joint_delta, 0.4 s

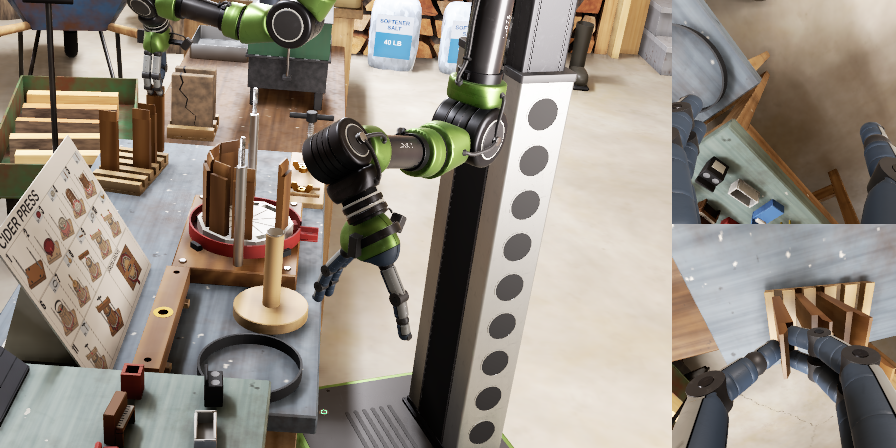R joints 38 21 75 -35 -90 -102, 462 -589 199, 3 6 -100, 48 87 7, 1, tips 0 -9 145, 12 9 146, -12 9 147. L joints 29 -4 109 -41 -102 -99, 356 452 211, -1 0 -100, -50 86 0, 126, tips 0 75 145, 12 -74 147, -12 -74 147. Torso joints 738. Base. Camera 838 1478 905, -35 -83 -44, -93 35 8

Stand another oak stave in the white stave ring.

R474344808516437319499t500524487i500481491m500480490 B500500500
